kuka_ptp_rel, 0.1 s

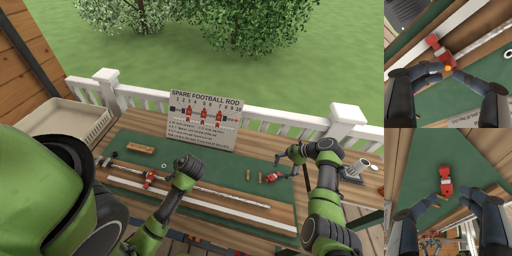R joints 2 40 54 43 -84 132, 676 -139 87, -28 20 -94, -60 -80 1, 42, tips 0 -30 145, 12 29 146, -12 29 146. L joints -7 -11 125 -37 -97 -121, 405 248 82, 0 0 -100, 45 89 0, 15, tips 0 17 129, 12 -16 131, -12 -16 131. Torso joints 630. Base. Head 29 47. Camera 102 38 837, 60 33 -73, 48 -88 0

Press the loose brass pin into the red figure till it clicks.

L: PTP_REL {A1 -0.63, A2 -0.30, A3 -0.06, A4 -0.16, A5 -0.07, A6 0.68}
